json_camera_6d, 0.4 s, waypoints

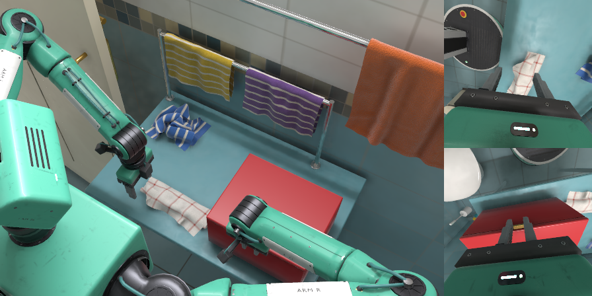R 74 252 1262, 6 50 87, -86 -42 30, 24. L -234 103 1419, 0 57 82, 45 -73 51, 70. Base. Camera 1328, -1 -57 -82
{"right": {"position": [0.074, 0.252, 1.262], "rotation": [-0.514, 0.760, -0.398, -0.855, -0.419, 0.304], "gripper": 0.024}, "left": {"position": [-0.234, 0.103, 1.419], "rotation": [-0.891, -0.369, 0.263, 0.453, -0.730, 0.511], "gripper": 0.070}, "base": [0.000, 0.000, 0.000]}

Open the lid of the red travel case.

{"right": {"position": [0.075, 0.252, 1.262], "rotation": [-0.514, 0.760, -0.398, -0.856, -0.419, 0.304], "gripper": 0.017}, "left": {"position": [-0.234, 0.103, 1.419], "rotation": [-0.891, -0.369, 0.263, 0.453, -0.730, 0.511], "gripper": 0.070}, "base": [0.000, 0.000, 0.000]}
